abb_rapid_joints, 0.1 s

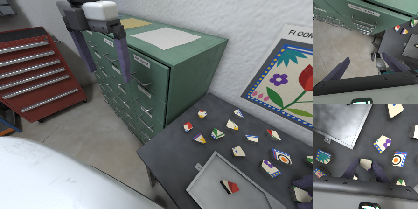R joints 72 78 -83 115 -98 82 -48, 379 -379 29, 0 0 -100, 100 -9 0, 56. L joints -16 131 36 107 131 -91 36, 374 303 312, 0 0 -100, 0 -100 0, 128. Torso joints 331. Base. Camera 143 33 501, 63 29 -72, 41 -91 0
T_ROB_R: MoveAbsJ [71.8,78.1,-82.6,114.5,-97.7,82.2,-48.2], vmax, fine, tool0;
T_ROB_R: g_MoveTo 56.2;
T_ROB_L: MoveAbsJ [-15.9,130.8,36.1,107.3,131.4,-90.7,36.4], vmax, fine, tool0;
T_ROB_L: g_MoveTo 128.0;
Set_torso [330.7];
Set_base [0.0,0.0,0.0];

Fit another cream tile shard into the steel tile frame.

T_ROB_R: MoveAbsJ [71.8,78.1,-82.6,114.5,-97.7,82.1,-48.2], vmax, fine, tool0;
T_ROB_R: g_MoveTo 34.8;
Set_base [-0.3,0.0,0.0];
